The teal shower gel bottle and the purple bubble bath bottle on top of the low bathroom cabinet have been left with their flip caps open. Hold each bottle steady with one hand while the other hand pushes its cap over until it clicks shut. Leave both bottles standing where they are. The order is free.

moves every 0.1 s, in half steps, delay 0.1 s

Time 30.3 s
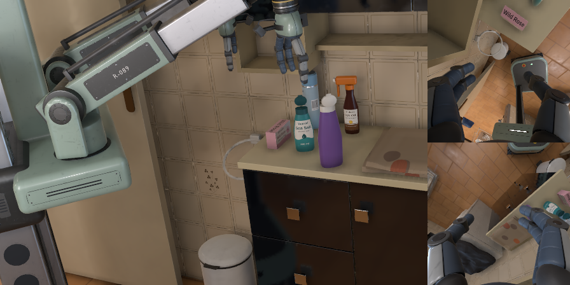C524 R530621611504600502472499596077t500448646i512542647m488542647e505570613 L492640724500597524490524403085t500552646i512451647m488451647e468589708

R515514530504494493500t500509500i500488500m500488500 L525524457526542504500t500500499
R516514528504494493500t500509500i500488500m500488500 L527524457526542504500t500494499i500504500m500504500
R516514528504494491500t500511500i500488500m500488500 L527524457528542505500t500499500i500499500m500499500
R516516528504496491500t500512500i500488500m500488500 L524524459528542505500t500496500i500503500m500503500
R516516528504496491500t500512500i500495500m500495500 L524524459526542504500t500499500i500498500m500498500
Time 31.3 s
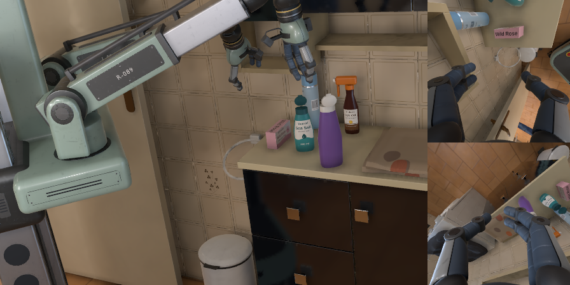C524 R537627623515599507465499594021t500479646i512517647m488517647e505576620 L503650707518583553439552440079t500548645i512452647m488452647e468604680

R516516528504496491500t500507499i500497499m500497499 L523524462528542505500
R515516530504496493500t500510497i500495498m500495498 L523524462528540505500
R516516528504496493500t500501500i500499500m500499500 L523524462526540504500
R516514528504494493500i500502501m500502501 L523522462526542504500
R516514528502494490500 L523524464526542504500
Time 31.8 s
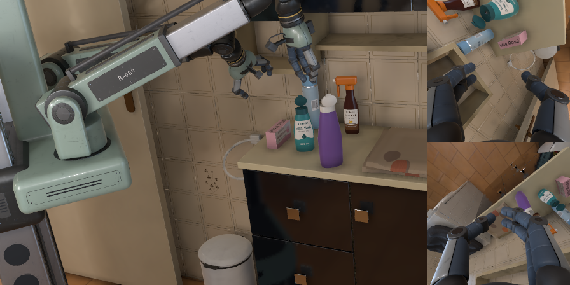C524 R540631629520597510462498592009t500486644i512512645m488512645e505580623 L508655699532572561424558471080t500549645i512452647m488452647e465613670

R515514530502494490500t500499501 L522522466526542504500
R515516530502496490500 L524524467526542504500
R515516530504496493500 L524522467526542504500
R516516528504496493500 L524524467528542505500
R516516528504494493500 L522522466528542505500
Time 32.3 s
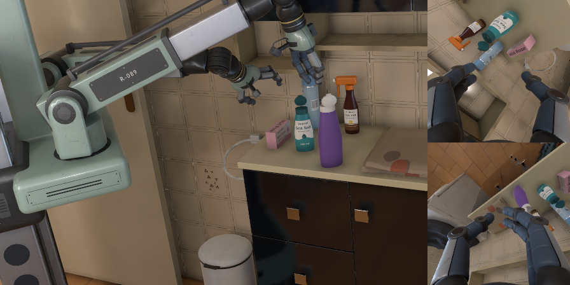C524 R544634634525596513459499591014t500484646i512515647m488515647e505584626 L513660692548562562419558505080t500549645i512452647m488452647e461622664

R516516528504494491500 L522524466528542505500
R515516530504494491500 L524522467526542504500
R515516530504496491500 L524522469526542504500
R515514530504496493500 L526522469526542504500
R516514528504496493500 L524522469526542504500
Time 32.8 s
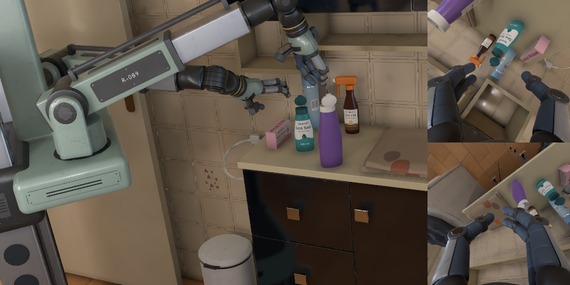C524 R547638640530594517455499589014t500484646i512515647m488515647e505588629 L519664685563553557423551539080t500549645i512452647m488452647e458630662

R516514528504496493500 L526522469526542504500
R516516528504494491500 L525522471525542506500
R516516528 L525522471527542506500
R516514528502494492500 L527522474528542505500
R514512526502496492500 L527522474526542504500
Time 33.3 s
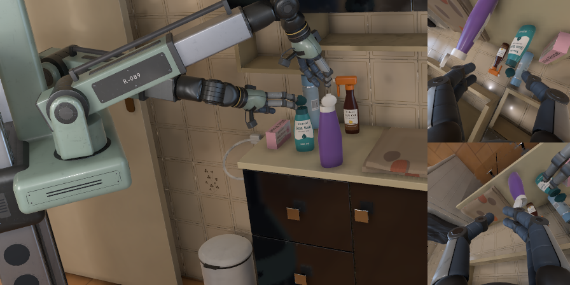C524 R551641646535592520452499588014t500484646i512515647m488515647e505592632 L524669679577546545437538568080t500549645i512452647m488452647e455637662

R513512524502496492500 L529524474526542504500
R511512521503496495500 L528522476526542504500
R510510519503496495500 L530522476526542504500
R508508516 L529522480526542504500
R507506514501498494500 L531520481526542504500
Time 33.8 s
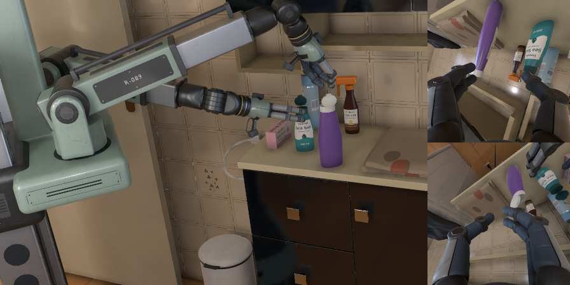C524 R553644651538590523450500586014t500484646i512515647m488515647e506595635 L531674673586541529460522589080t500549645i512452647m488452647e456643665

R507504514 L532520485526542504500
R505504512501498496500 L531518491526540504500
L528514494520532503500
R503502505 L521508499514524503500
L512504501508514502500
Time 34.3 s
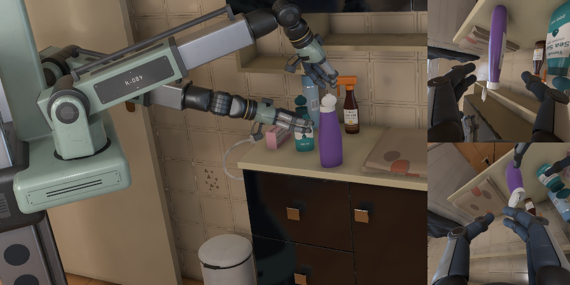C524 R555645653540588524448500586014t500484646i512515647m488515647e506597636 L537678670591540511486504599080t500549645i512452647m488452647e459647671

L506502501504508501500
hold
hold
hold
hold
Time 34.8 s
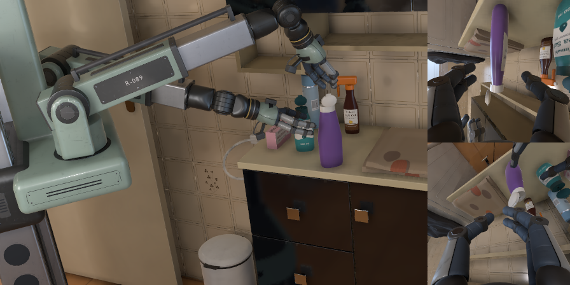C524 R555645653540588524448500586014t500484646i512515647m488515647e506597636 L539679669591541507492500600080t500549645i512452647m488452647e460648673

hold
R498496501
hold
hold
hold
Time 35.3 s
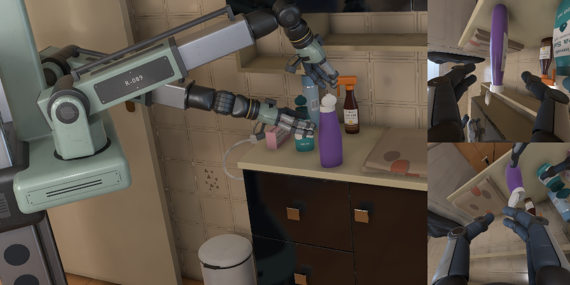C524 R555645653540588524448500586014t500484646i512515647m488515647e506597636 L539679669591541507492500600080t500549645i512452647m488452647e460648673

Rt500502500i500499500m500499500 Lt500499500i500501500m500501500
R501502502t500505500i500495500m500495500 L508502500t500495500i500505500m500505500
R503506503t500505500 L516506500
R507514504t500505500i500495500m500495500 L531514501i500505500m500505500
R511520505t500505500i500495500m500495500 L541518501t500497500i500505500m500505500
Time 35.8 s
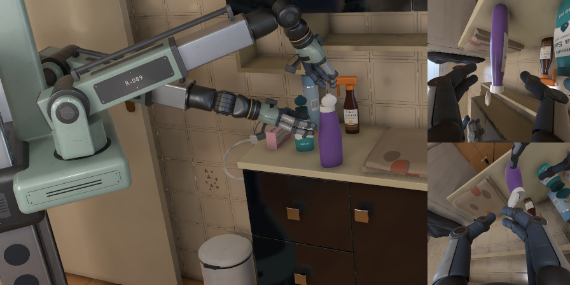C524 R555646654540588524448500586008t500487646i512512647m488512647e506597636 L540679669591540507492500600073t500546645i512455647m488455647e461648673

R513524507t500505500i500495500m500495500 L549520503t500496500i500505500m500505500
R513526507t500503500i500497500m500497500 L550522504t500496500
R513524507t500504498i500496498m500496498 L548520505
R511520507t500508496i500493497m500493497 L544518504t500498500
R507514506t500512494i500491496m500491496 L536514504t500496500i500503500m500503500
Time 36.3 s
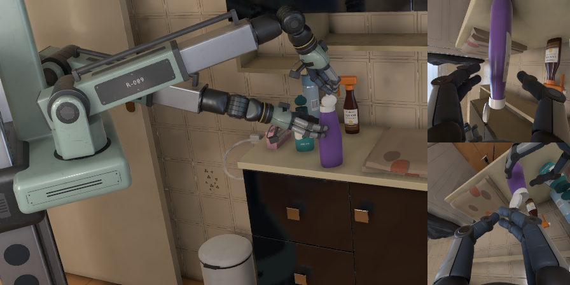C524 R558650655540588524448500586000t500493645i512506647m488506647e509601637 L549684670591541507492500600063t500541645i512461647m488461647e470652673

R503510503 L524510502t500499500i500501500m500501500
R501504502t500503499i500498499m500498499 L514504501
Rt500500501i500500501m500500501 Li500499500m500499500
hold
Rt500501500i500499500m500499500
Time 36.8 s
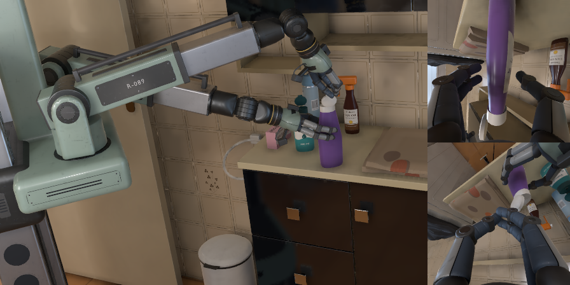C524 R559653655540588524448500586000t500496644i512504646m488504646e510603638 L554686670591541507492500600060t500539645i512462647m488462647e475654673

Rt500502499i500498499m500498499
hold
hold
hold
L498496501
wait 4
R500500500 L500498500t500488500i500512500m500512500
R500504500
R500510500 Lt500488500i500512500m500512500
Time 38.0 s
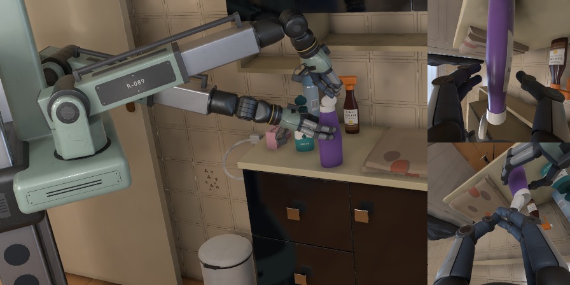C524 R559653655540588524448500586000t500495645i512504646m488504646e510603638 L554686670591541507492500600057t500538646i512463647m488463647e475654673

R498516500 Lt500498500i500502500m500502500
R498522501 Lt500494499i500505499m500504499
R497526505 Lt500491497i500507498m500507498
R498520518 Lt500487496i500511497m500510497
R495512530
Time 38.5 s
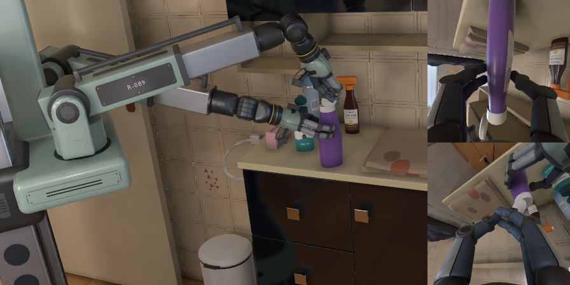C524 R559656655540588524448500586000t500495645i512504646m488504646e509606638 L554686670591541507492500600035t500526645i512473647m488475646e475654673

R495504540 L498498500
R494500544 Li500510498m500507499
R494498544
R494498544
R494498544
